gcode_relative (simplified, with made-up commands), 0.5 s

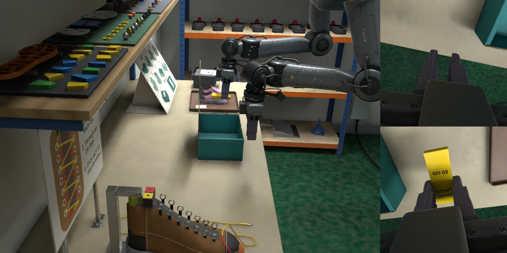R 370 -185 124, 7 1 -100, 7 -100 0, 28. L 266 229 141, 0 0 -100, 9 -100 0, 19. Base. Camera 330 1507 739, 10 -91 -41, -99 -12 1

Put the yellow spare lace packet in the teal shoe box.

T1 G91 G1 X16.5 Y135.1 Z-6.6 A0.0 B-1.6 C1.0 S0.4
